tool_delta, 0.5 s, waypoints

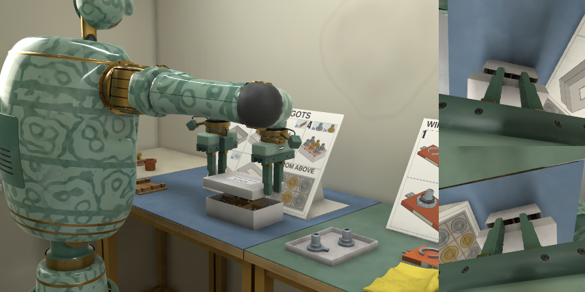R 132 371 1350, 0 100 -1, -72 -1 -69, 26. L -8 372 1492, -1 100 0, 72 1 70, 26. Base. Camera 471, 0 19 98, 100 0 0

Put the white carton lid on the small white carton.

R494492500491505499500 L501508509510495500499 B500500500
